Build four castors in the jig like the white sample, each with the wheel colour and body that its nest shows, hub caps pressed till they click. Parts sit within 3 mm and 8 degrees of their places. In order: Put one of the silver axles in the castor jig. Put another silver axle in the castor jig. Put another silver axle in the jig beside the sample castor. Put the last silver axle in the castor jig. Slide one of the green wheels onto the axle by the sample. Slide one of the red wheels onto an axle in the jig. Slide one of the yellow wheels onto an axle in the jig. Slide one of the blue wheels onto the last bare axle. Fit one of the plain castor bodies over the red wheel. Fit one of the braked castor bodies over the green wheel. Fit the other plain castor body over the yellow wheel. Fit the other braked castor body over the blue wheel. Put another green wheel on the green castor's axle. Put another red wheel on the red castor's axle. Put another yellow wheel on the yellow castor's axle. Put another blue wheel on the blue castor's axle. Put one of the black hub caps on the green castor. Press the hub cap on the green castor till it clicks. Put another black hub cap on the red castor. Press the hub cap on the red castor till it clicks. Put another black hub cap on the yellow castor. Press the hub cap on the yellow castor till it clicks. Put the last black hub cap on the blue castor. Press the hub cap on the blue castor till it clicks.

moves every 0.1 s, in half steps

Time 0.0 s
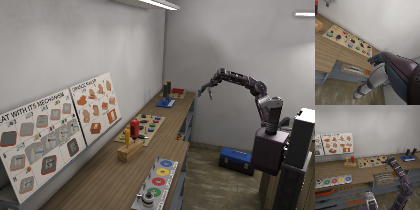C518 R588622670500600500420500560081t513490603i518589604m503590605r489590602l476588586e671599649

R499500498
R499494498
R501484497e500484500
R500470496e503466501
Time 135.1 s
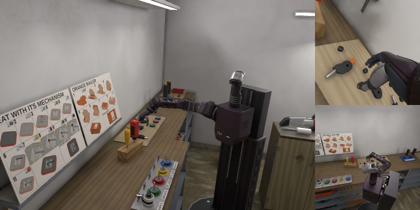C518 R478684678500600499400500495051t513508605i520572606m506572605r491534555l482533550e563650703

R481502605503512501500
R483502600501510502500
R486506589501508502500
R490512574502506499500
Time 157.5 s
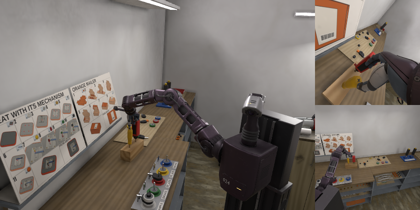C518 R465652600500600500522500597052t513507604i520571605m505571606r492534555l482533550e523591553

B496497500
B496496500
B496496500
Rm501504499 B497497500
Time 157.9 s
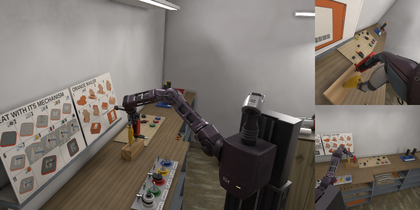C518 R466652602500600500522500597052t513507604i520571605m505572606r492534555l482533550e524591555

B497497500
B497497500
Rm500503500 B497497501
B497497500
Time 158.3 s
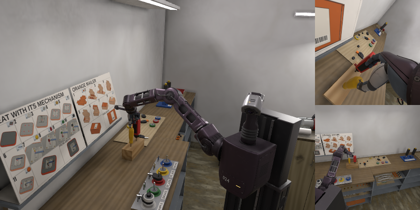C518 R466652603500600500522500597052t513507604i520571605m505572605r492534555l482533550e524591557

B497497500
B497498500
B498498500
B498498500
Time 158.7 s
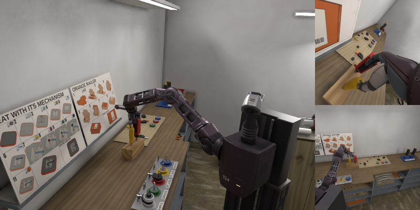C518 R466652605500600500522500597052t513507604i520571605m505571605r492534555l482533550e524591558

hold
B499499500
R503502501 B499499500
Rm501505501
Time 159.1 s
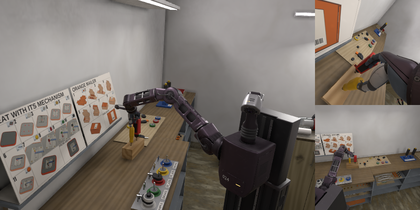C518 R466652606500600501522499597052t513507604i520571605m505571605r492534555l482533550e524591559

B499499500
hold
hold
B499500500
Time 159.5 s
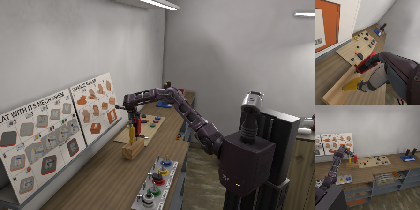C518 R466652606500600501522499597052t513507604i520571605m506572606r492534555l482533550e524591560

B498498500
Rm500503500 B497497500
B496496500
B494495500
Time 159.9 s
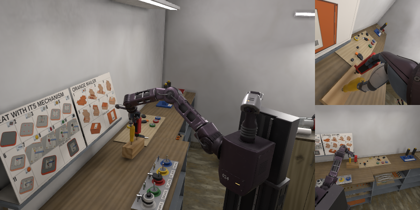C518 R466652608500600501522499597052t513507604i520571605m506572606r492534555l482533550e524591561

B493494500
Rm499503499 B493493500
B493493500
B493493500
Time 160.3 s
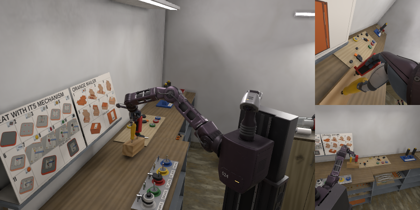C518 R467652612500600500522499597052t513507604i520571605m505572605r492534555l482533550e525591565

B493493500
B493493501
Rm501503500 B493494501
Rt500501500 B493494500
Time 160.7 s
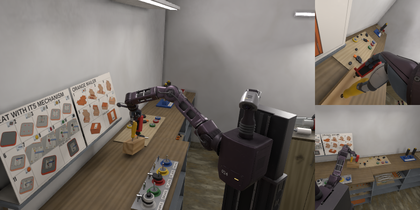C518 R467652616500600500522500598053t513506604i520571605m505572605r492534555l482533550e525591569

Rm501502500 B494495500
B495495500
Rt500502500 B496496500
hold
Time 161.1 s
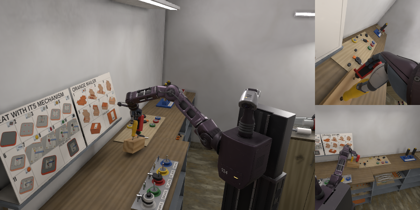C518 R468652619500600500522500598053t513506604i520571605m505572605r492534555l482533550e526591572

Rt499503500 B499499500
hold
Rm500503501 B499499500
B498498500
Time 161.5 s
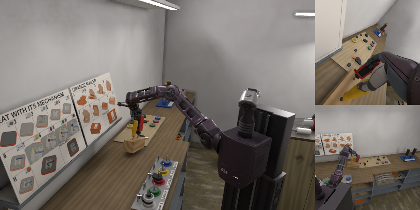C518 R468652619500600500522500598051t513507604i520571605m505571605r492534555l482533550e526591573

B496497500
B495496500
B495495500
B494494500
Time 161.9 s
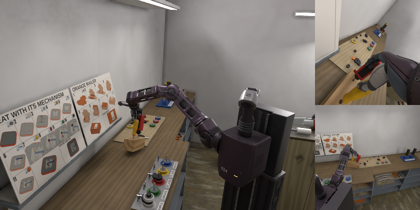C518 R468652622500600500522500598051t513508604i520571605m505572606r492534555l482533550e526592575

B493494500
B493493500
B493493500
Rt499500500 B492493500
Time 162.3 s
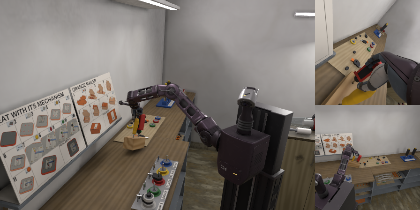C518 R469652626500600500522500598051t512508604i520571605m506572606r492534555l482533550e527592579

Rm500503499 B492493501
Rt500499500 B493493501
B493493500
B494494500
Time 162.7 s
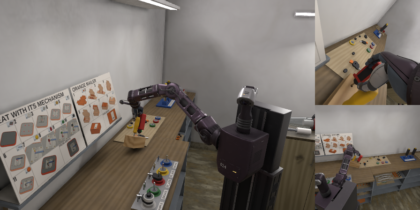C518 R469652631500600500522500598052t512507604i520571605m506572605r492534555l482533550e527591584

B494495500
B495496500
Rm499502500 B496497500
B498497500
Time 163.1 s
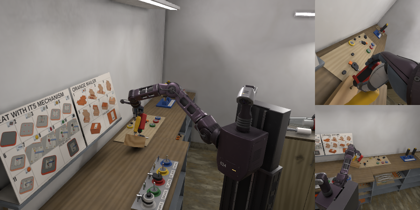C518 R470652633500600500522500598052t512507604i520571605m506572605r492534555l482533550e528591586

Rm499502501
hold
B499500500
Rm500501500 B497498500
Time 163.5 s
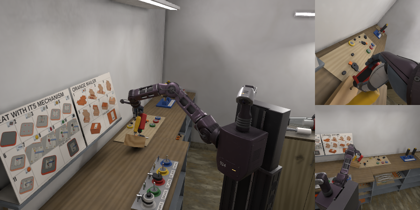C518 R470652633500600500522500598052t512507604i520571605m505572606r492534555l482533550e528591587

B496497500
B495496500
B495495500
B494494500
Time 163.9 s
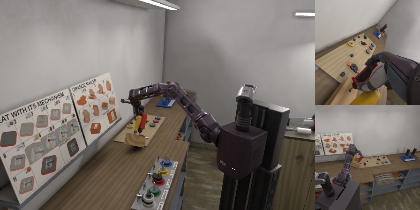C518 R470652636500600500522500598052t512507604i520571605m505572605r492534555l482533550e528592590

B493493500
B493493501
B493493501
B492493500
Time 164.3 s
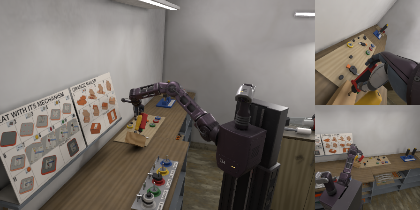C518 R470652640500600500522500598052t512507604i520571605m505572605r492534555l482533550e528592594

B492493500
B493493500
B494494500
B494495500
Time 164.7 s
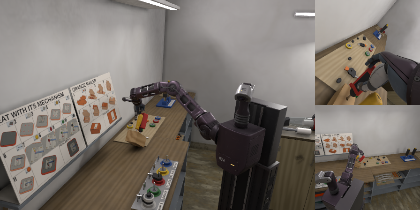C518 R471652645500600500522500598052t512507604i520571605m505572605r492534555l482533550e529591598

B495495500
B496496500
B497497500
Rm500501500 B498498500
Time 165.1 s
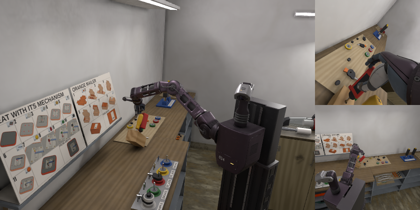C518 R471652647500600500522500598052t512507604i520571605m505572605r492534555l482533550e529591600

B498498500
B493494500
B483484501
B474476501
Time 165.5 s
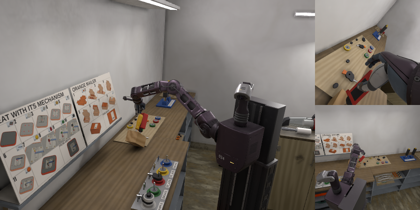C518 R472652650500600501522499598052t512507604i520571605m505573605r492534555l482533550e530592605

Rm500499500 B473475501
B481482500
hold
hold
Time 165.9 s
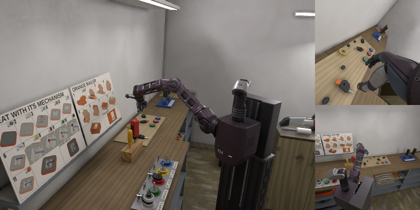C518 R473652663500600500522500598052t512507604i520571605m505572605r492534555l482533550e531591616

hold
hold
hold
hold
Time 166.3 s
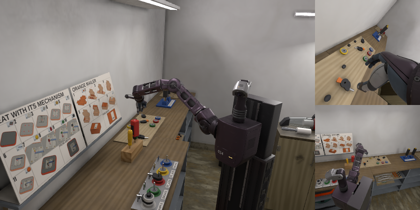C518 R473652662500600500522500598052t512507604i520571605m505572605r492534555l482533550e531592615

hold
hold
hold
hold
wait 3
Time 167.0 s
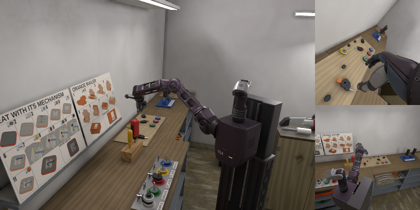C518 R473652662500600500522500598052t512507604i520571605m505572605r492534555l482533550e531591615

R504520498
R504546500
R505572502
R506588504500502500500
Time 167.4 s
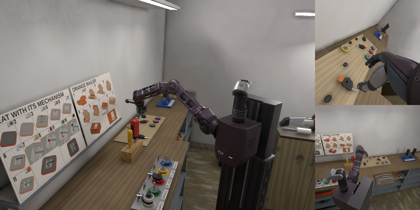C518 R474663662500600500522500598052t512507604i520571605m505572605r492534555l482533550e530594617

R506598504
R506600504e476548510
R505588502500502500500
R504574500
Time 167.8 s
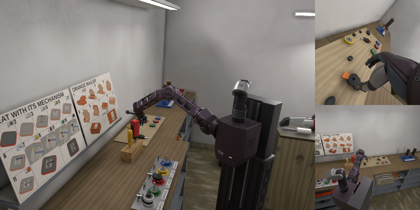C518 R475683663501600500523500597052t512507604i520571605m505572605r492534555l482533550e526603619

R504554498
R504540498
R504520498
hold
